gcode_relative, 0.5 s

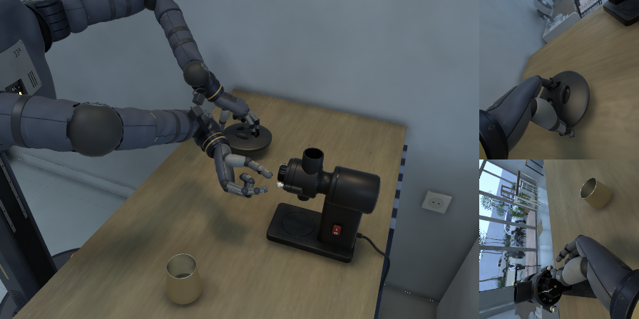R 684 -68 167, 98 -20 0, -17 -84 -52, 8, tips 15 31 125, 16 63 125, 6 44 74, -10 40 66, -21 39 59. L 570 277 48, 8 1 -100, -99 -9 -8, 88, tips 15 8 124, 24 -95 125, 6 -97 126, -10 -42 56, -22 -42 51. Base. Camera 730 -697 717, -12 78 -61, 99 17 1

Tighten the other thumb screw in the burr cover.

T1 G91 G1 X8.3 Y-1.2 Z-0.4 A0.5 B0.0 C0.0 S7.7
T2 G91 G1 X0.0 Y0.0 Z0.0 A0.0 B0.0 C0.0 S73.5
